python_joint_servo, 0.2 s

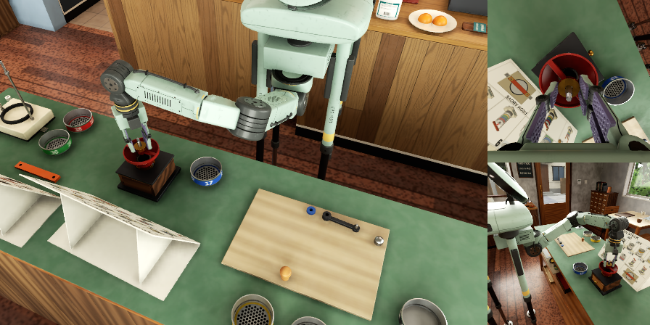R joints 0 116 81 86 -116 -100 -138, 577 -387 971, 0 0 -100, -74 67 0, 36. Torso joints 561. Base. Camera 1274 217 1812, -63 -24 -74, -33 94 -2
arm.servo_j([0.002, 2.026, 1.421, 1.499, -2.026, -1.740, -2.408])
arm.gripper.move(0.036)
torso.move(0.561)
base.move(0.000, 0.000, 0.000)

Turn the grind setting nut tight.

arm.servo_j([0.002, 2.026, 1.420, 1.498, -2.024, -1.739, -2.407])
arm.gripper.move(0.030)
